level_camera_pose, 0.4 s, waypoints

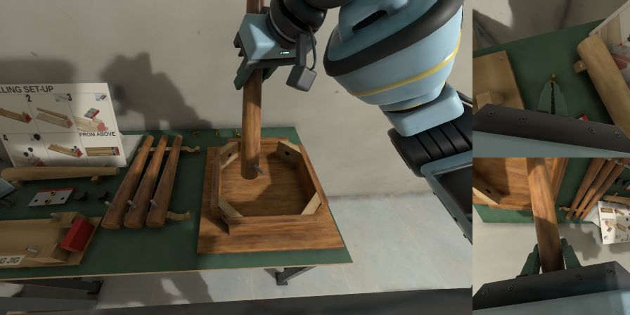R 26 153 345, -34 81 48, -88 -10 -46, 37. L -741 493 247, -50 82 28, 50 1 86, 3. Base. Camera 518, 0 75 66, 100 0 0
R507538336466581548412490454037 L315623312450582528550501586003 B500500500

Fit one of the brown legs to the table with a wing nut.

R506538338467582547411490455027 L319614311455584530550495587000
